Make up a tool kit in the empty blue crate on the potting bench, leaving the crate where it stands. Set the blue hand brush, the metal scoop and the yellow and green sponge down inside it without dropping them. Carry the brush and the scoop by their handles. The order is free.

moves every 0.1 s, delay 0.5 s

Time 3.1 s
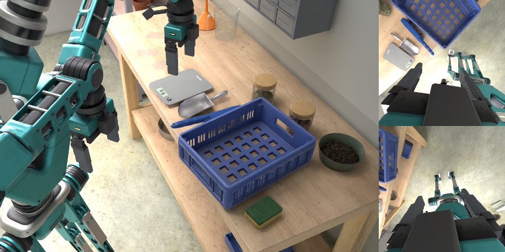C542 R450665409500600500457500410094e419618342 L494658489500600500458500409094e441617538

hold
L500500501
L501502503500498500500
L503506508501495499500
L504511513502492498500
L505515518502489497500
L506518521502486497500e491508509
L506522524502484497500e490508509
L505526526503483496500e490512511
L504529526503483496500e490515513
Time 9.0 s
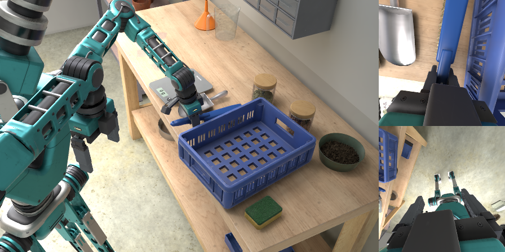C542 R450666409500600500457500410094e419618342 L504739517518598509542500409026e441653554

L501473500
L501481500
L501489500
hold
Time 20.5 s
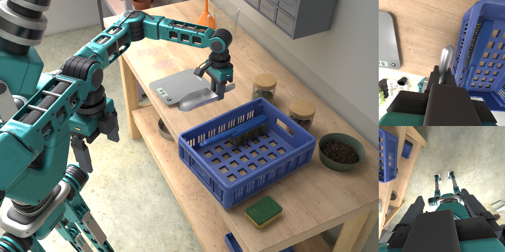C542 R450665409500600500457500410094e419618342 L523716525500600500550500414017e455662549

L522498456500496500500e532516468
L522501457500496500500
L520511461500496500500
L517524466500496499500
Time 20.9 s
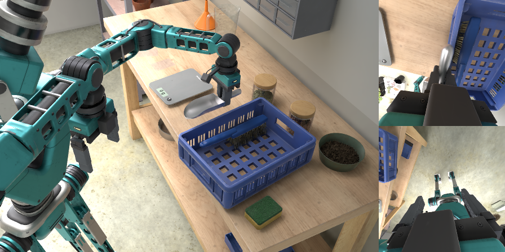C542 R450665409500600500457500410094e419618342 L530716513500600500554500416017e466672542

L511536479500497499500
L505543491499498500500
L501542497
L500537499500499500500
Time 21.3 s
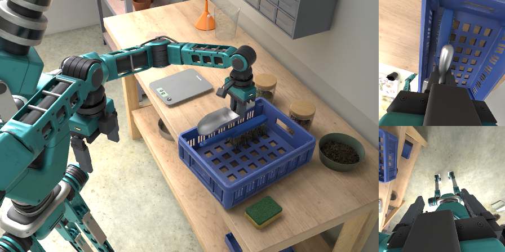C542 R450665409500600500457500410094e419618342 L540716494499600500558500419017e479679527

L500528500
L500521501500499500500
L500517501
L500514500
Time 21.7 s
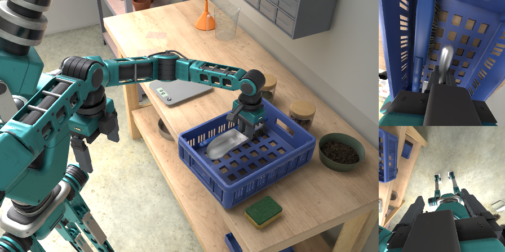C542 R450665409500600500457500410094e419618342 L544732486500600500562500422017e481686522

hold
L500501500
L500500500
hold
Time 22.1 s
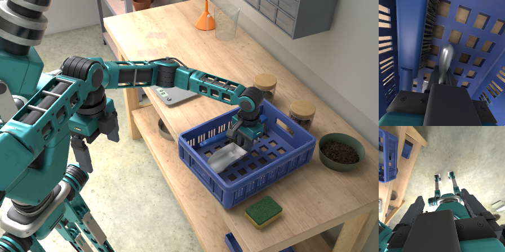C542 R450665409500600500457500410094e419618342 L544744486500600500563500422017e480689521

L500500500500500500521
hold
hold
hold
hold
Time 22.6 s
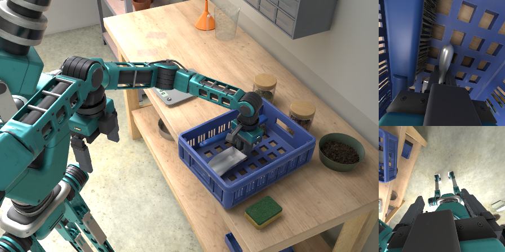C542 R450666409500600500457500410094e419618342 L544747486500600500563500422017e480690521

hold
L500498500
L500490500
L500479500501501499500
L500469499501501498500
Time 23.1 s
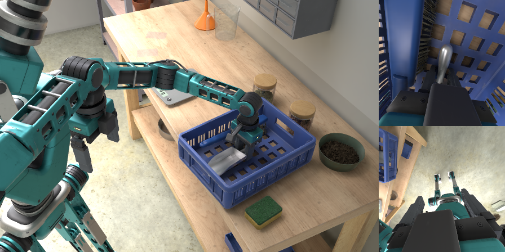C542 R450666409500600500457500410094e419618342 L544747486500600500563500422038e480690521

L500462498501500498500e503485504
L500456493502500498500e506484499
L500454485502501498540e509486493
L500459474502502498540
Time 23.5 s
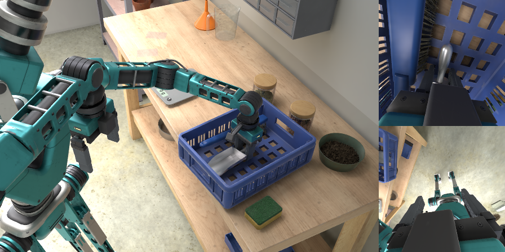C542 R450666409500600500457500410094e419618342 L544744486500600500563500422038e480689521

L499465465503502497540
L498475457503501497540
L498485453502501498534e515492470
L499493450502501498500e514491468
